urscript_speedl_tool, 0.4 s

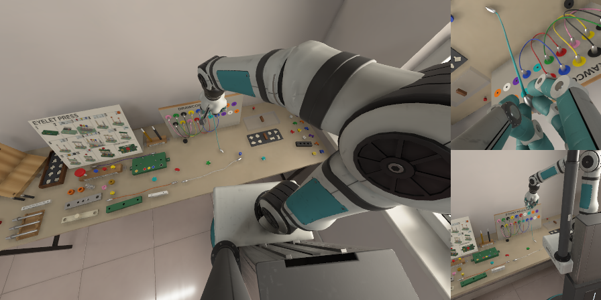R -56 497 470, -9 94 34, -26 -35 90, 24, tips 0 28 100, 16 -5 146, 10 12 146, -11 11 146, -15 -5 146. Base. Camera 837, 0 88 48, 100 0 0

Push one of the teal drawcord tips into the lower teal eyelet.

speedl(in_tool([-0.001, 0.061, 0.076, 0.17, -0.06, 0.19]), a=5)
rq_move(241)
set_thumb([0.000, 0.000, 0.000])
set_index([0.000, 0.000, 0.000])
set_middle([0.000, 0.000, 0.000])
set_ring([0.000, 0.000, 0.000])
set_little([0.000, 0.000, 0.000])
set_base([0.000, 0.000, 0.000])
